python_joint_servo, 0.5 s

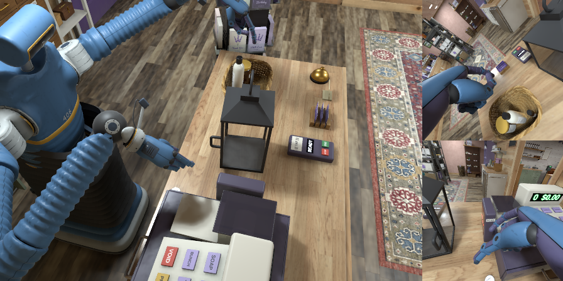R joints 103 58 -65 125 -118 84 -74, 694 -204 210, 35 49 -80, 86 -52 6, 38, tips 16 3 144, 15 77 142, 6 34 81, -9 31 71. L joints 120 48 -71 96 80 -98 45, 746 282 332, 0 0 -100, -100 0 0, 0, tips 34 -90 107, 30 -118 142, 6 -31 68, -9 -28 61. Torso joints 223. Camera 924 -746 970, -16 63 -76, 97 25 0
right.servo_j([1.801, 1.016, -1.133, 2.176, -2.056, 1.473, -1.286])
right.gripper.move(0.038)
right.move_thumb(0.016, 0.003, 0.144)
right.move_index(0.015, 0.077, 0.142)
right.move_middle(0.006, 0.034, 0.081)
right.move_ring(-0.009, 0.031, 0.071)
left.servo_j([2.093, 0.841, -1.237, 1.680, 1.391, -1.705, 0.794])
left.gripper.move(0.000)
left.move_thumb(0.034, -0.090, 0.107)
left.move_index(0.030, -0.118, 0.142)
left.move_middle(0.006, -0.031, 0.068)
left.move_ring(-0.009, -0.028, 0.061)
torso.move(0.223)

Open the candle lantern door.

right.servo_j([1.692, 0.867, -1.192, 2.267, -2.370, 1.537, -0.781])
right.gripper.move(0.034)
right.move_thumb(0.015, 0.006, 0.144)
right.move_middle(0.007, 0.034, 0.080)
right.move_ring(-0.009, 0.032, 0.070)
left.move_middle(0.006, -0.030, 0.068)
left.move_ring(-0.009, -0.028, 0.062)
